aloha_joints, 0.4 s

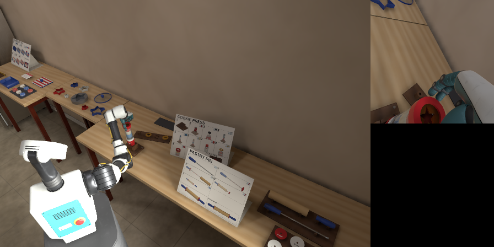R joints 46 19 82 5 -93 15, 602 -405 235, 0 -1 -100, 92 -38 0, 69, tips 15 5 124, 24 89 125, 7 89 125, -10 40 65, -22 40 59. Torso joints 441. Base. Camera -851 -254 1380, 71 -29 -64, -42 -91 -6
[0.799, 0.335, 1.435, 0.086, -1.616, 0.255, 0.72, 0.015, 0.005, 0.124, 0.024, 0.089, 0.125, 0.007, 0.089, 0.125, -0.010, 0.040, 0.065, -0.022, 0.040, 0.059, 0.441, 0.000, 0.000, 0.000]

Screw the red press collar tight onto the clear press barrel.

[0.881, 0.502, 1.296, 0.714, -1.630, -0.456, 0.72, 0.015, 0.005, 0.124, 0.024, 0.089, 0.125, 0.007, 0.089, 0.125, -0.010, 0.040, 0.065, -0.022, 0.040, 0.059, 0.441, 0.000, 0.000, 0.000]
